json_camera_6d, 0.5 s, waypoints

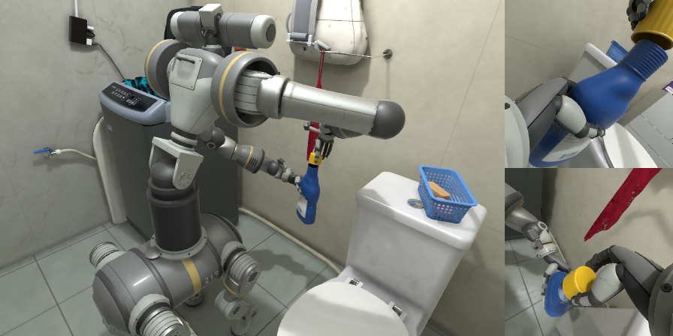R 255 -43 1177, -16 91 38, 25 -33 91, 41, tips 14 3 105, 20 57 106, 7 56 106, -11 48 102, -23 50 92. L 234 95 1239, 22 65 -73, -97 9 -21, 57, tips 12 -6 105, 17 -75 105, 2 -75 105, -11 -74 102, -24 -72 92. Camera 898, 2 -88 -48
{"right": {"position": [0.255, -0.043, 1.177], "rotation": [-0.955, -0.238, 0.174, 0.249, -0.331, 0.910], "gripper": 0.041, "thumb": [0.014, 0.003, 0.105], "index": [0.020, 0.057, 0.106], "middle": [0.007, 0.056, 0.106], "ring": [-0.011, 0.048, 0.102], "little": [-0.023, 0.050, 0.092]}, "left": {"position": [0.234, 0.095, 1.239], "rotation": [0.067, -0.758, -0.648, -0.973, 0.094, -0.210], "gripper": 0.057, "thumb": [0.012, -0.006, 0.105], "index": [0.017, -0.075, 0.105], "middle": [0.002, -0.075, 0.105], "ring": [-0.011, -0.074, 0.102], "little": [-0.024, -0.072, 0.092]}}

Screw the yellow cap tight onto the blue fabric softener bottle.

{"right": {"position": [0.249, -0.036, 1.174], "rotation": [-0.954, -0.248, 0.170, 0.245, -0.313, 0.918], "gripper": 0.026, "thumb": [0.017, 0.051, 0.091], "index": [0.016, 0.029, 0.094], "middle": [0.004, 0.037, 0.097], "ring": [-0.011, 0.049, 0.102], "little": [-0.023, 0.050, 0.092]}, "left": {"position": [0.234, 0.093, 1.239], "rotation": [0.066, -0.758, -0.648, -0.973, 0.095, -0.210], "gripper": 0.042, "thumb": [0.018, -0.055, 0.088], "index": [0.017, -0.046, 0.101], "middle": [0.004, -0.059, 0.103], "ring": [-0.010, -0.066, 0.102], "little": [-0.023, -0.070, 0.092]}}
